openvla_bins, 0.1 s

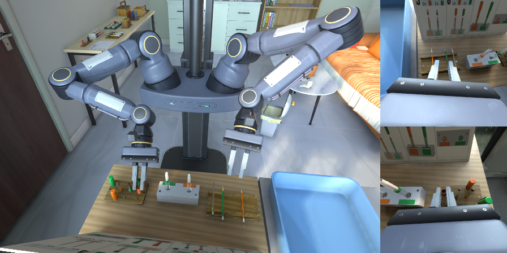R -160 186 693, -3 98 -20, -100 -2 2, 12. L 133 135 654, -24 96 -13, -95 -20 25, 22. Base. Camera 1401, 0 -78 -62

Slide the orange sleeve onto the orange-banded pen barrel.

132 119 120 128 128 126 19 128 128 128 128 128 128 51 128 128 128
